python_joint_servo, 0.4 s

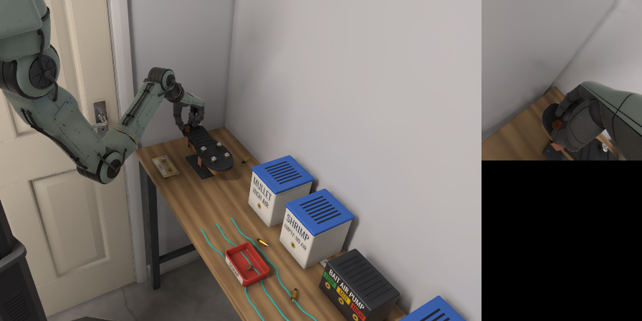R joints -12 20 98 -12 -83 18, 686 105 130, 0 0 -100, 99 -14 0, 28, tips 20 32 148, 30 79 150, 8 80 149, -13 48 79. Torso joints 749. Base. Camera -297 -788 1014, 66 43 -62, 60 -79 9
arm.servo_j([-0.212, 0.344, 1.714, -0.215, -1.447, 0.316])
arm.gripper.move(0.028)
arm.move_thumb(0.020, 0.032, 0.148)
arm.move_index(0.030, 0.079, 0.150)
arm.move_middle(0.008, 0.080, 0.149)
arm.move_ring(-0.013, 0.048, 0.079)
torso.move(0.749)
base.move(0.000, 0.000, 0.000)

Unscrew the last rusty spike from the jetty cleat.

arm.servo_j([-0.212, 0.340, 1.709, -0.215, -1.438, 0.319])
arm.gripper.move(0.025)
arm.move_thumb(0.020, 0.034, 0.148)
arm.move_index(0.030, 0.076, 0.150)
arm.move_middle(0.008, 0.077, 0.149)
